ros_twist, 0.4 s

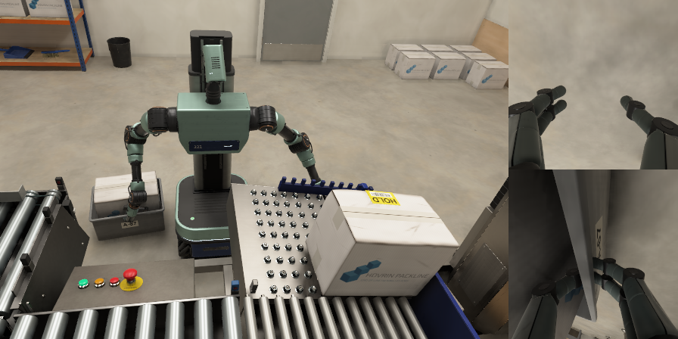R 25 -478 158, -24 -40 -88, 94 13 -32, 0, tips 0 -13 145, 12 3 144, -12 0 144. L 48 583 103, -18 -2 -98, 43 -90 -6, 79, tips 0 49 145, 12 -47 147, -12 -47 147. Camera 1452 -62 1613, -77 15 -62, 14 99 7

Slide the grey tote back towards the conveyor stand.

right_twist: {linear: {x: 0.170, y: -0.027, z: -0.001}, angular: {x: -0.07, y: -0.01, z: -0.09}}
right_gripper: {position: 0.000}
right_thumb: {thumb_x: 0.000, thumb_y: 0.000, thumb_z: 0.000}
right_index: {index_x: 0.000, index_y: 0.000, index_z: 0.000}
right_middle: {middle_x: 0.000, middle_y: 0.000, middle_z: 0.000}
left_twist: {linear: {x: 0.000, y: 0.000, z: 0.000}, angular: {x: 0.00, y: 0.00, z: 0.00}}
left_gripper: {position: 0.079}
left_thumb: {thumb_x: 0.000, thumb_y: 0.000, thumb_z: 0.000}
left_index: {index_x: 0.000, index_y: 0.000, index_z: 0.000}
left_middle: {middle_x: 0.000, middle_y: 0.000, middle_z: 0.000}
